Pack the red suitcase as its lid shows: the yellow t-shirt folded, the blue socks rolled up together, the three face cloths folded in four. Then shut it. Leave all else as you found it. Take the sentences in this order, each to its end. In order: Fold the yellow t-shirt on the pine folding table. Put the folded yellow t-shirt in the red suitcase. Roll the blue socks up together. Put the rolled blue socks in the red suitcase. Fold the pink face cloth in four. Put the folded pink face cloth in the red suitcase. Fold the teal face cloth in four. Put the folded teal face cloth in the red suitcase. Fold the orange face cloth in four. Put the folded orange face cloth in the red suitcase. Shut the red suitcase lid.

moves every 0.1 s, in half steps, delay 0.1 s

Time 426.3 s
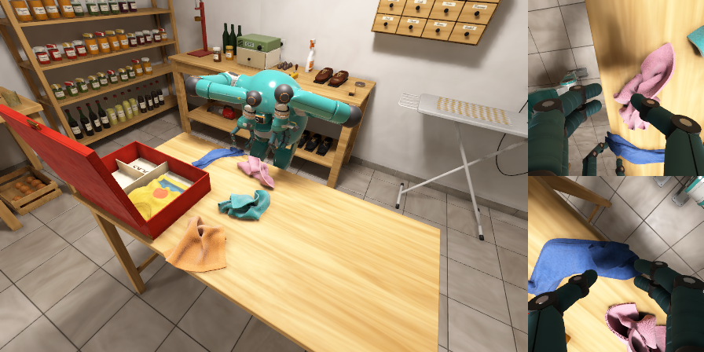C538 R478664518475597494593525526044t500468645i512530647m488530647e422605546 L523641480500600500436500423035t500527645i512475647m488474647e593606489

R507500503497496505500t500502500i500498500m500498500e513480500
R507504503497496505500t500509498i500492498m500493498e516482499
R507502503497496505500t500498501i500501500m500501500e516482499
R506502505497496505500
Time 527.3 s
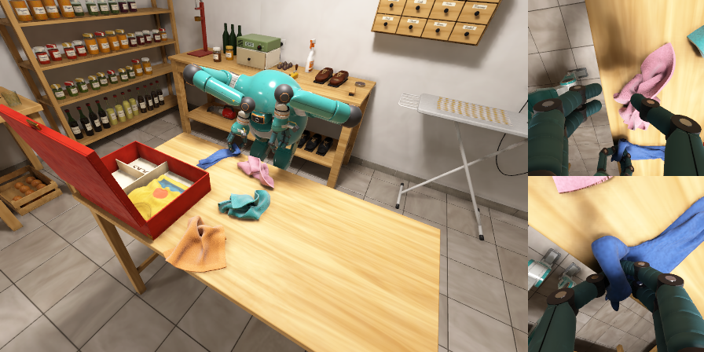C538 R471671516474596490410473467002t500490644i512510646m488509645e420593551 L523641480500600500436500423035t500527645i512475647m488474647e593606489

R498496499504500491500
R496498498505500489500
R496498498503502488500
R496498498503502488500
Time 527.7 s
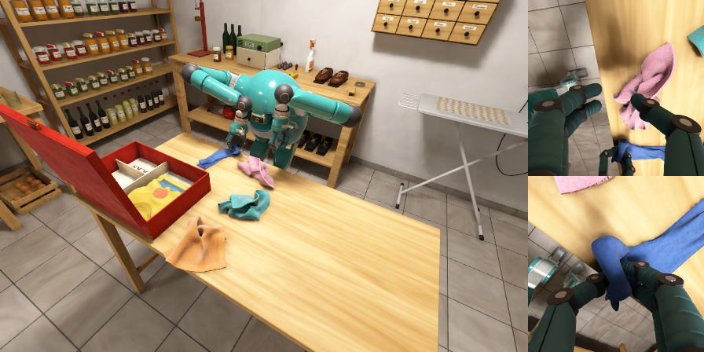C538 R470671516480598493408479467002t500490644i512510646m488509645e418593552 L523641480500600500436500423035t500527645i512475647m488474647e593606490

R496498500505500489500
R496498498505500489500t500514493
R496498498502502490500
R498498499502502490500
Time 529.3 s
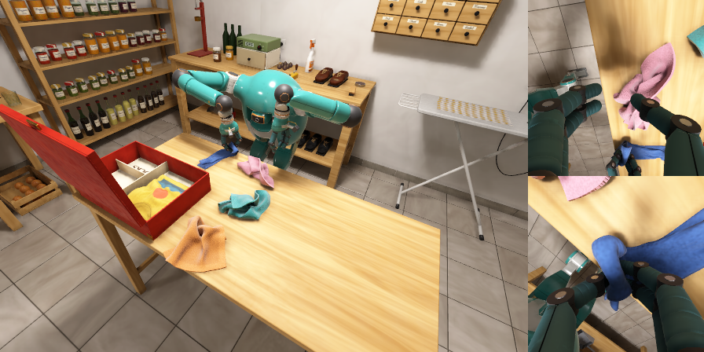C538 R468669515513599505406513468002t500490644i512509645m488508645e403602559 L523641480500600500436500423035t500527645i512475647m488474647e593606490

R496498498505500489500
R496498498502500490500
R496498498502500490500
R496498498503498488500
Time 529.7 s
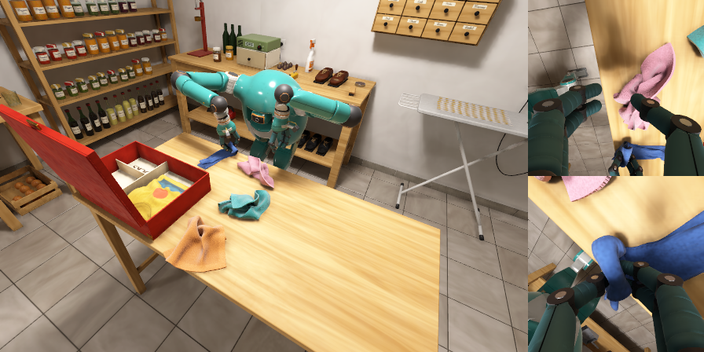C538 R467668515521597508408522469002t500490644i512509645m488508645e400605561 L523641480500600500436500423035t500527645i512475647m488474647e593606490

R495498497505498489500
R495498497505500489500
R495498497503500488500
R495500497503500488500
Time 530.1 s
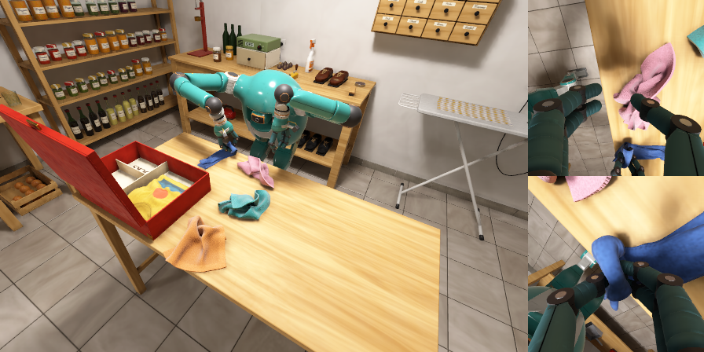C538 R466668514529595511410531469002t500490644i512509645m488508645e398608562 L523641480500600500436500423035t500527645i512475647m488474647e593606490

R495500497503500488500
R496498498503498488500
R496498498505498489500
R495500497505498489500
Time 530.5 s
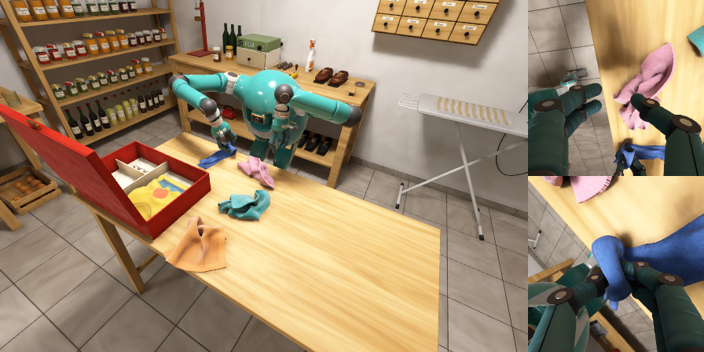C538 R465668514536592513413538469002t500490644i512509645m488508645e396610563 L523641480500600500436500423035t500527645i512475647m488474647e593606490

R495500497505498489500
R495500497502498490500
R496498498502498490500
R495498497505498489500e496504505
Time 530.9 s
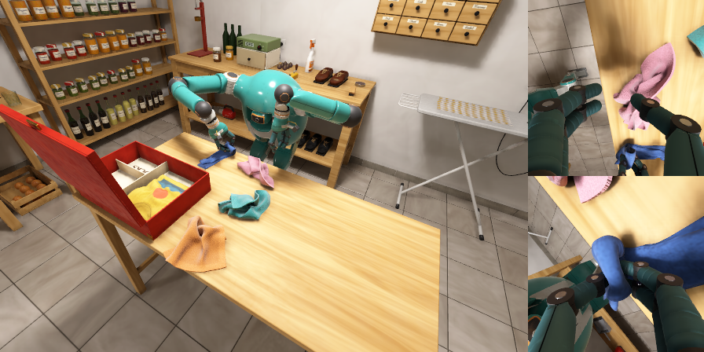C538 R464667514544588517417547469001t500490644i512509645m488508645e395614564 L523641480500600500436500423035t500527645i512475647m488474647e593606490

R494500499505498489500
R495500497503498488500
R495500497503498488500
R495500497505498489500
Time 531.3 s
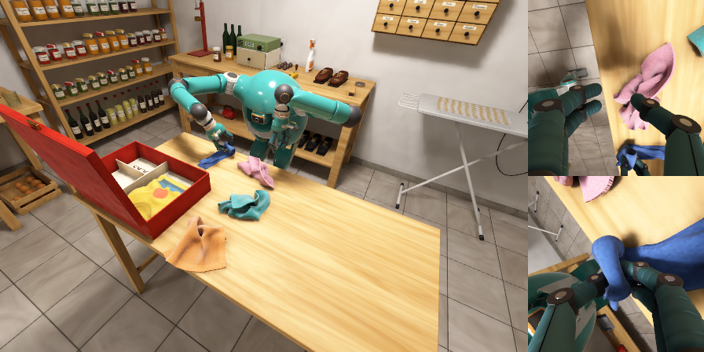C538 R463667513550585520421553469001t500490644i512509645m488508645e395615565 L523641480500600500436500423035t500527645i512475647m488474647e593606490

R495500497504498491500
R495500497504498491500
R495500497503498488500
R495500497503498488500
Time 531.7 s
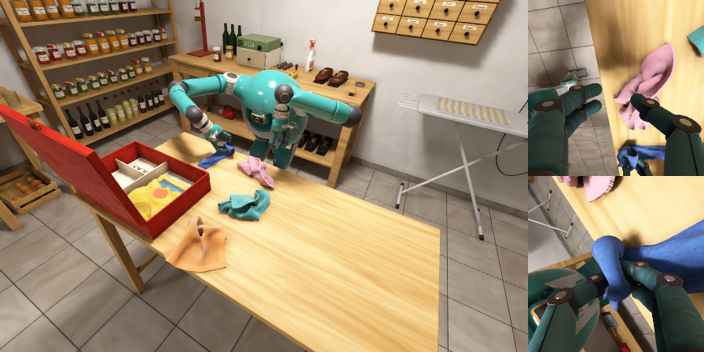C538 R462667513555580523426560470001t500490644i512509645m488508645e394618565 L523641480500600500436500423035t500527645i512475647m488474647e593606489

R495502497505498489500
R495500497505498489500
R495500497505498489500
R493502497504498491500
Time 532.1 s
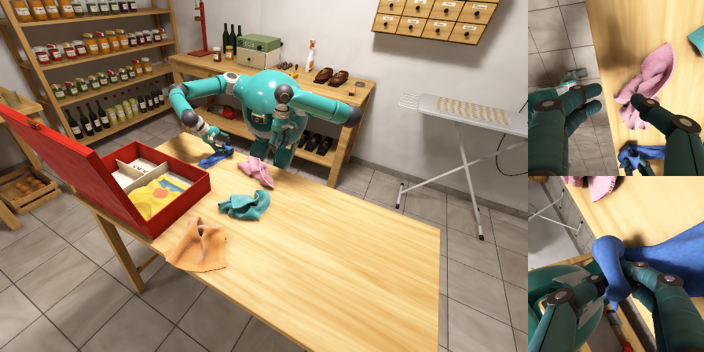C538 R461667512562574526432567471001t500490644i512509645m488508645e394622564 L523641480500600500436500423035t500527645i512475647m488474647e593606490

R493502497504498491500
R493502497505498489500i500490496
R495502497505498489500
R493502497504498491500
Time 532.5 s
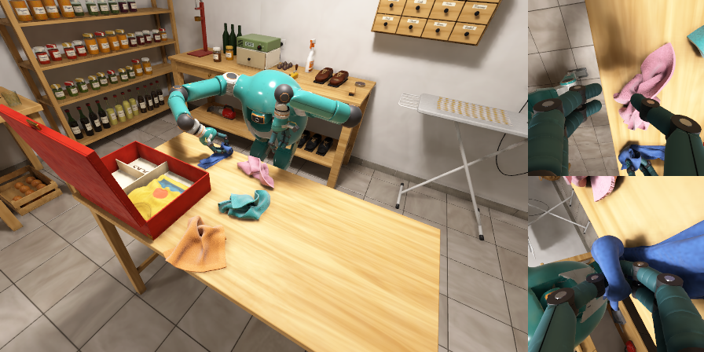C538 R460667512567567530438574473001t500490644i512509645m488508645e395625564 L523641480500600500436500423035t500527645i512475647m488474647e593606489

R493500497504498491500
R495502497505498489500
R493504497503498488500
R493502497502498490500
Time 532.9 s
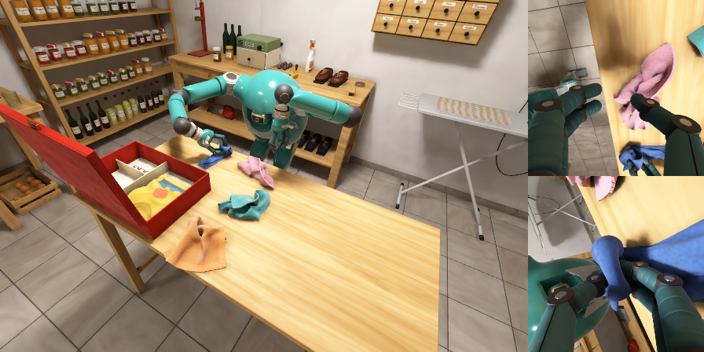C538 R459667511571562533443578475001t500490644i512509645m488508645e395628563 L523641480500600500436500423035t500527645i512475647m488474647e593606489

R496502498503498493500
R498502499
hold
hold
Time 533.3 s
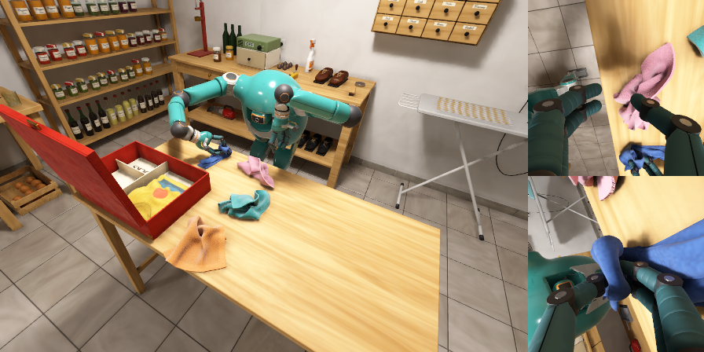C538 R458668511574558535448582476001t500490644i512509645m488508645e396630562 L523641480500600500436500423035t500527645i512475647m488474647e593606489

hold
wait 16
R500500500499500502500
R502500501498500504500
R502500501497500507500
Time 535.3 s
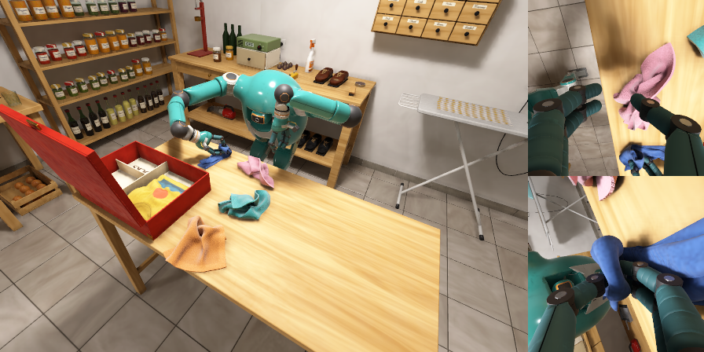C538 R458668511573558535447581475001t500490644i512508645m488508645e396630562 L523641480500600500436500423035t500527645i512475647m488474647e593606489

R502500501496500509500
R504498502495500511500
R504498502495502511500
R504500502495502511500
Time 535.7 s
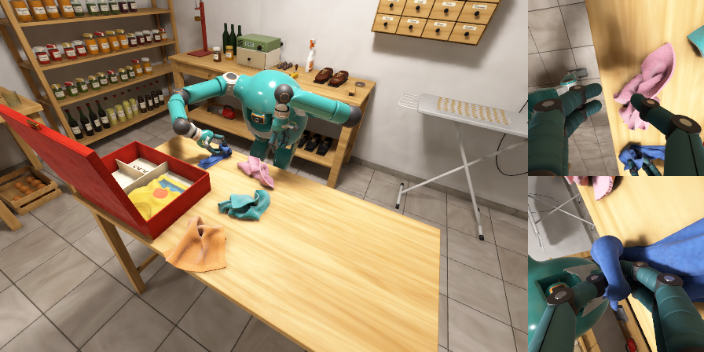C538 R458668511569565533441576473001t500490644i512509645m488508645e396627563 L523641480500600500436500423035t500527645i512475647m488474647e593606489

R502500501495500511500
R502500501495500511500
R504500502496502509500
R504500502496502509500
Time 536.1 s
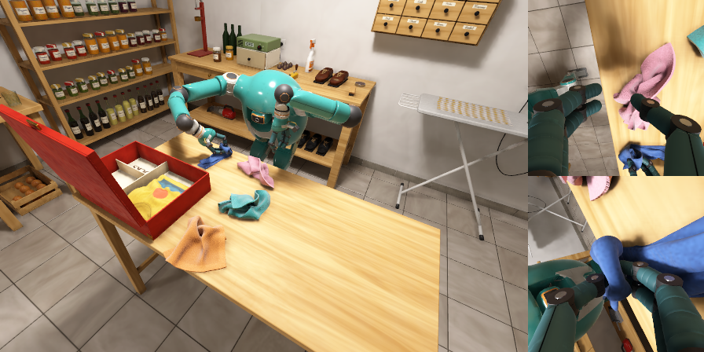C538 R459668511564571530435570471001t500490644i512509645m488508645e395625563 L523641480500600500436500423035t500527645i512475647m488474647e593606490

R504500502495500511500
R502500501495500511500
R502500501495502511500
R502500501495502511500e498482504
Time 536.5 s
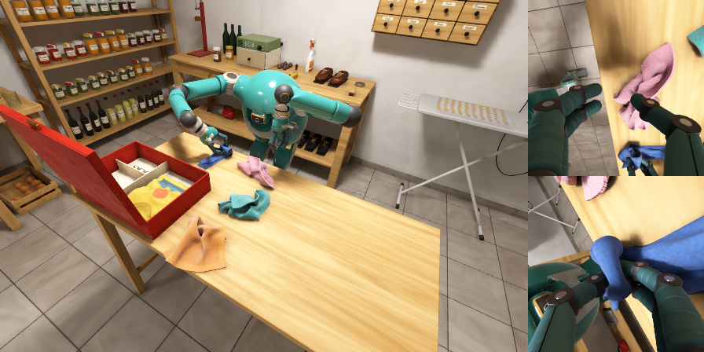C538 R459668511558577527430564469001t500490644i512509645m488508645e395622564 L523641480500600500436500423035t500527645i512475647m488474647e593606490

R504500502495500511500
R504500502496500509500
R504500502496500509500
R502500501495502511500
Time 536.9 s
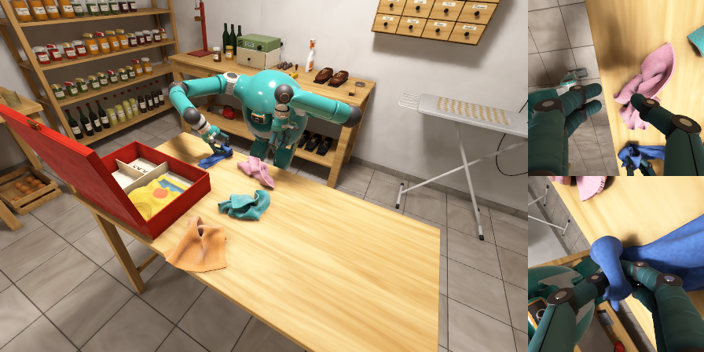C538 R460668512553582523425558467001t500490644i512509645m488508645e395619564 L523641480500600500436500423035t500527645i512475647m488474647e593606490

R504500502495502511500
R504500502495500511500
R504500502495500511500
R504500502495500511500
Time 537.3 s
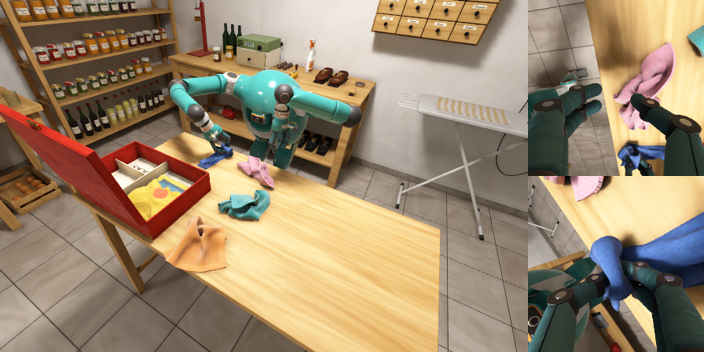C538 R460668512546587520421550465001t500490644i512509645m488508645e395616564 L523641480500600500436500423035t500527645i512475647m488474647e593606490

R504502502495500511500
R504502502498502510500
R504500502498502510500
R504500502495500511500
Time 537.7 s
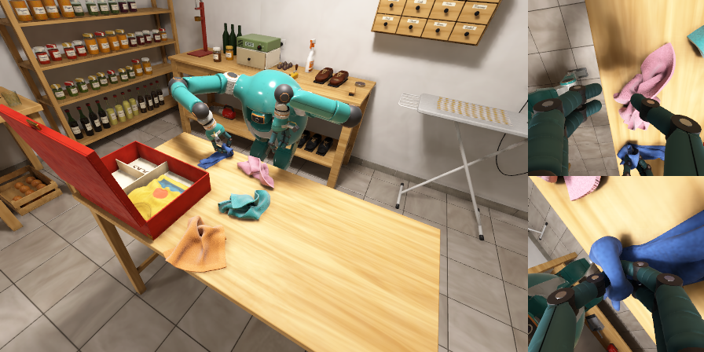C538 R461669512539590517417543465001t500490644i512509646m488508645e396614564 L523641480500600500436500423035t500527645i512475647m488474647e593606490

R504502502495500511500
R504502502495500511500
R504500502495500511500
R504500502495500511500
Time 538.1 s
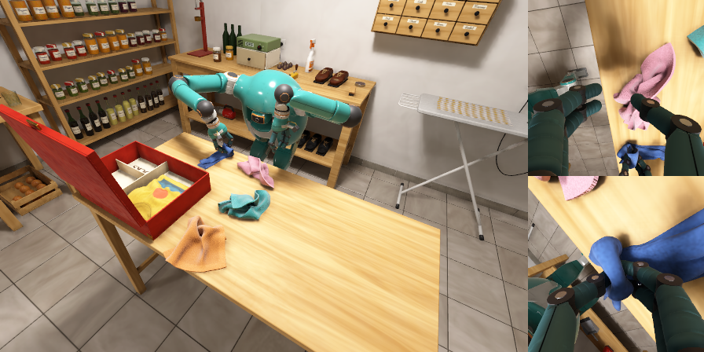C538 R461669512532594513414534463001t500491644i512509646m488508645e397611563 L523641480500600500436500423035t500527645i512475647m488474647e593606490

R504502502496502509500e508480497
R504502502496500509500
R504500502495500511500
R504500502497500512500
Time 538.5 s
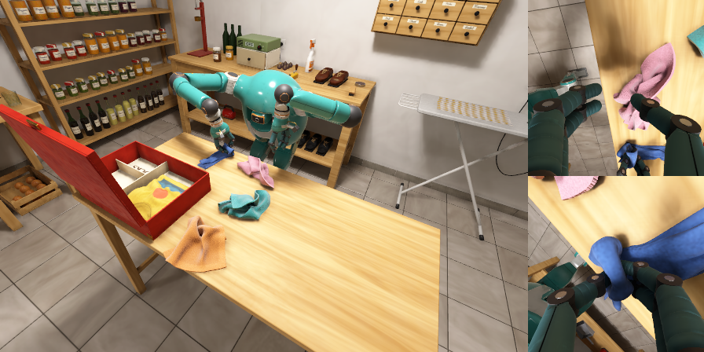C538 R462669513525596510411527462001t500491644i512509646m488508645e398607563 L523641480500600500436500423035t500527645i512475647m488474647e593606490

R502500501497502512500
R502502501495500511500
R504502502495500511500t500513494
R504500502495500511500
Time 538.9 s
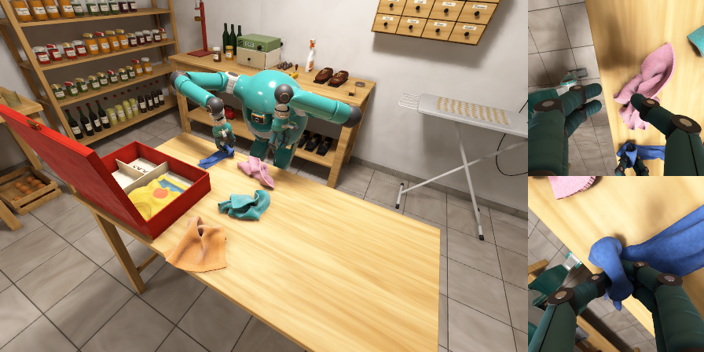C538 R462669513517598507409518462000t500491643i512509646m488508645e400605561 L523641480500600500436500423035t500527645i512475647m488474647e593606490

R504500502495500511500
R502500501497500512500
R502500501498500510500i500489495
R502500501496500509500
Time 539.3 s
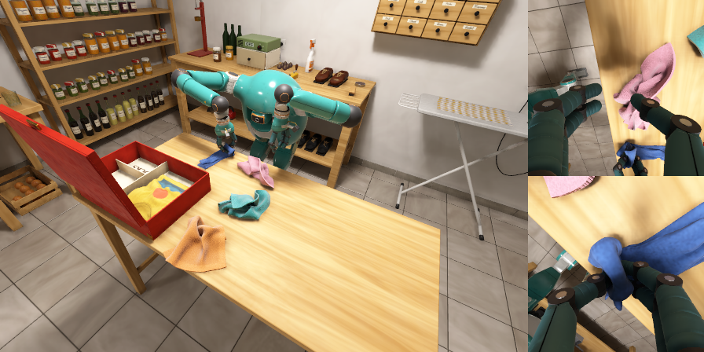C538 R463669513508600504408509462000t500491643i512509646m488508645e402602560 L523641480500600500436500423035t500527645i512475647m488474647e593606490

R502502501495500511500
R504502502495500511500
R504500502495500511500
R501500503496500509500
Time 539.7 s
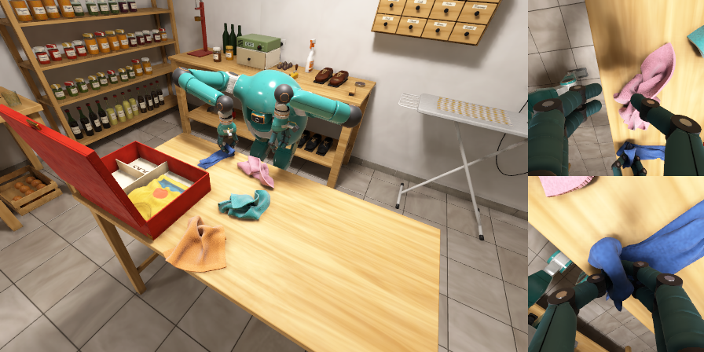C538 R463670513501600500408501462000t500492643i512509646m488508645e404600559 L523641480500600500436500423035t500527645i512475647m488474647e593606490

R500500500497500505500
hold
hold
hold
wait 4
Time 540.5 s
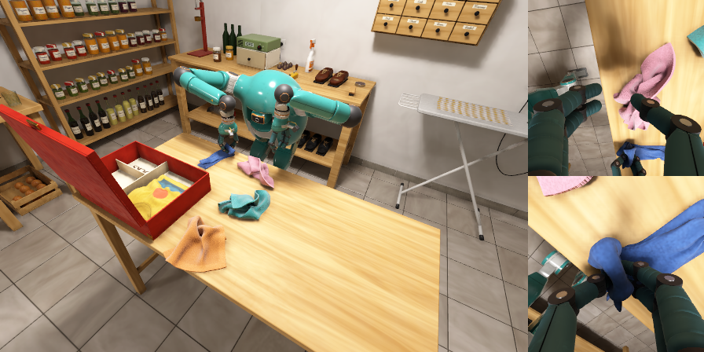C538 R463670513498600499408497462000t500492643i512509646m488508645e406599558 L523641480500600500436500423035t500527645i512475647m488474647e593606490

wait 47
R495500497501500498500
R491498496502500496500t500504498i500497498m500499499
R487498494503500495500t500487501i500512500m500513501
R487498494503500495500t500476502i500522501m500523501
R489498495503500495500t500475502i500523501m500524501
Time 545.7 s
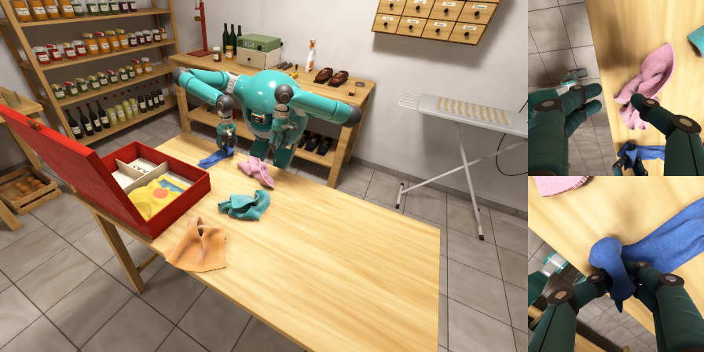C538 R461669512500600500408500462005t500489644i512512646m488511645e404600559 L523641480500600500436500423035t500527645i512475647m488474647e593606489

R489496495503502493500t500485501i500514501m500515501
R489498495503502493500t500494500i500506500m500506500
R489498495503500495500i500501500m500501500
R489498495503498495500
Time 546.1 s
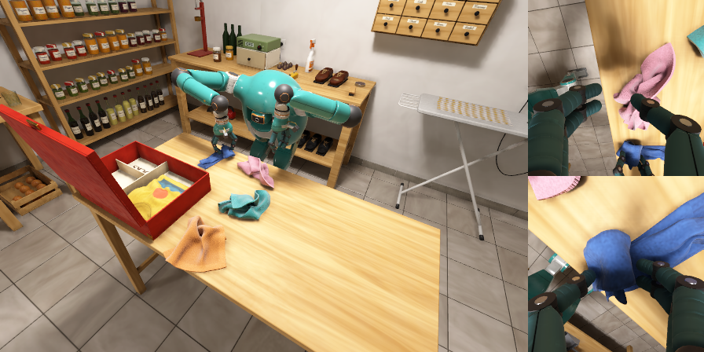C538 R459669511505600502407505462050t500466646i512533647m488533647e402601561 L523641480500600500436500423035t500527645i512475647m488474647e593606489

R489498495503500495500
R489498495503500495500
R491498496503500495500
R491498496503500495500
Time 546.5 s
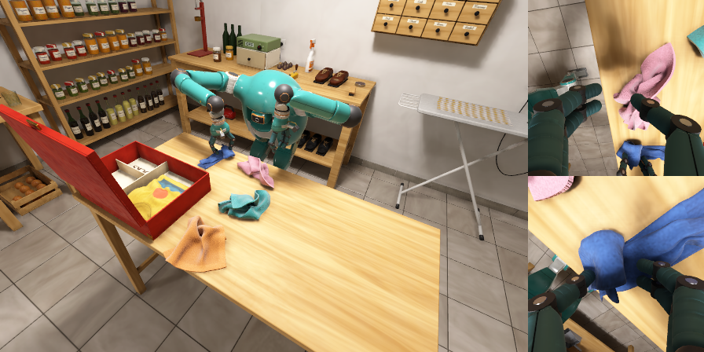C538 R457668510509600504408509462050t500466645i512533647m488533647e401603562 L523641480500600500436500423035t500527645i512475647m488474647e593606490

R490498498503500495500
R494500499502500496500
hold
hold
